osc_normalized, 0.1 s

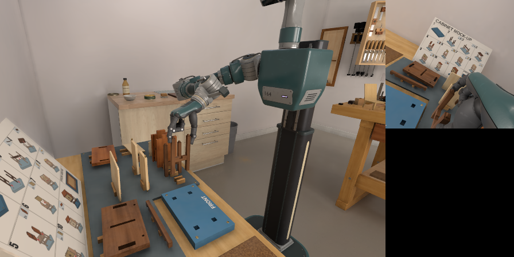R 504 -28 171, 24 19 -95, 97 -6 23, 42, tips 15 8 124, 15 86 125, 6 44 67, -10 40 60, -21 40 54. Base. Camera 788 511 418, -49 -81 -32, -86 52 2

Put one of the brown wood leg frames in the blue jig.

[0.026, 0.122, 0.040, -0.005, 0.008, 0.000, 0.43, 0.000, 0.000, 0.000, 0.000, 0.000, 0.000, 0.000, 0.000, -0.006, 0.000, 0.000, 0.000, -0.002, 0.005, -0.007, 0.000, 0.000, 0.000]
